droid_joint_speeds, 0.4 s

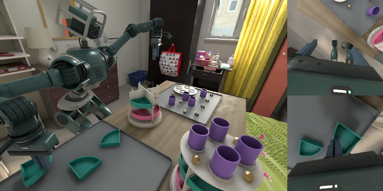R joints 96 126 -88 113 -90 98 -112, 170 -576 850, 0 1 -100, -99 -16 0, 3. L joints 137 31 -115 84 -52 97 39, 460 170 1067, 0 0 -100, -12 -99 0, 110. Torso joints 257. Base. Camera 515 -791 1240, -13 88 -46, 99 15 2

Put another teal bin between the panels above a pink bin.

[-0.05, -0.38, 0.11, 0.21, 0.12, 0.04, 0.65, 1.00, 0.01, -0.01, 0.01, -0.03, 0.01, 0.02, -0.01, 0.00, -0.009, 0.000, 0.000, 0.000]
